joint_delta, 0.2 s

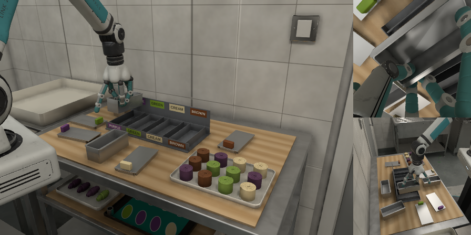R joints -25 27 104 0 46 103, 548 231 128, 5 1 -100, 21 -98 0, 0, tips 0 -6 145, 89 -29 145, 5 7 147, -6 7 147, -93 -31 144. Torso joints 713. Base. Camera -31 -641 492, 65 65 -39, 70 -71 -2

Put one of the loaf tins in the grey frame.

R499516497499491501520t500524481i500500500m484478481r516478481l500500500 B500500500
